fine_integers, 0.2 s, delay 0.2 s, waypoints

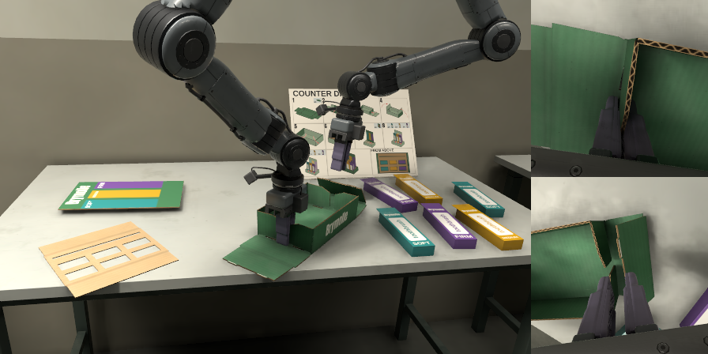R 137 -109 122, 3 14 -99, 9 -99 -14, 15. L 111 148 15, 0 -1 -100, 9 -100 1, 7. Base. Camera -410 855 481, 60 -72 -34, -76 -65 3
13659,-10900,12155,-29945,-1379,-592,1541,11146,14788,1507,31318,1467,6,651,0,0,0

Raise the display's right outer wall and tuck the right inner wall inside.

14179,-17428,8335,-27849,-1495,-1513,0,11269,15007,953,31348,1521,54,555,-30,3,-1
